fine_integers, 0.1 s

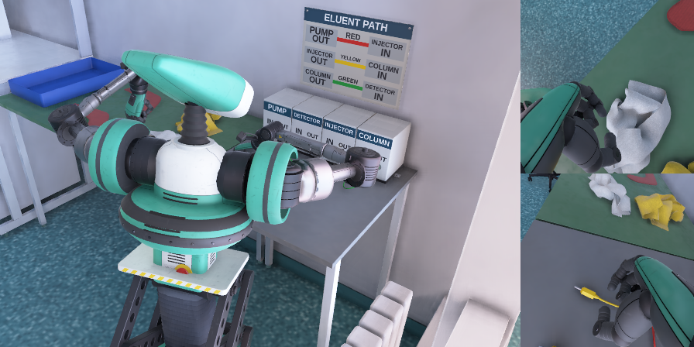R 468 26 840, -21 15 -97, 63 78 -1, 14, tips 17 26 106, 17 67 108, 6 43 75, -10 40 66, -21 39 60. L 584 437 936, 57 -18 -80, 65 -49 58, 14, tips 17 -27 107, 17 -68 108, 7 -44 74, -10 -41 66, -21 -39 60. Base. Camera -823 -428 1677, 82 24 -52, 29 -96 2
46773,2588,84006,-9711,-27234,-1063,1409,1719,2618,10588,1729,6731,10817,612,4323,7462,-984,4005,6631,-2088,3887,5974,58420,43663,93565,23007,12389,6102,1414,1696,-2658,10666,1735,-6758,10801,655,-4387,7403,-993,-4070,6606,-2102,-3917,5977,0,0,0

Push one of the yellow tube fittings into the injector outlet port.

46946,3198,83534,-9476,-27305,-1125,1424,1724,2613,10589,1724,6740,10821,610,4321,7469,-998,4085,6632,-2060,3884,5978,58374,43634,93617,23002,12381,6106,1389,1681,-2677,10690,1707,-6837,10772,656,-4389,7415,-995,-4069,6604,-2159,-3927,5925,4,1,2
